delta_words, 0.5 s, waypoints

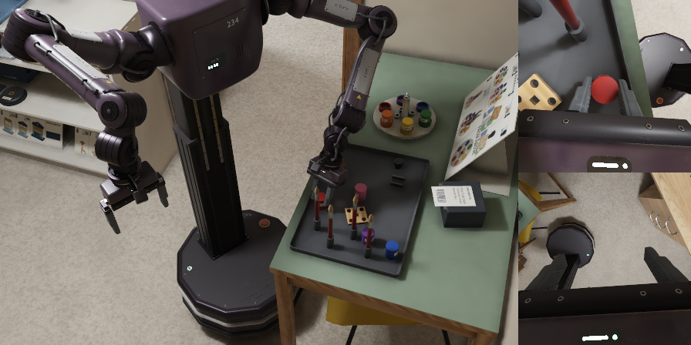R -341 1018 843, 0 100 0, -82 0 -58, 110. L 79 1405 1190, -22 94 -26, -76 0 65, 35. Base. Camera 1447, -6 73 68, 100 8 0

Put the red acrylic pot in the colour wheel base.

R right 0 tipaway 0 L right 10 up 37 away 13 tipaway 0 close 4 B500500500
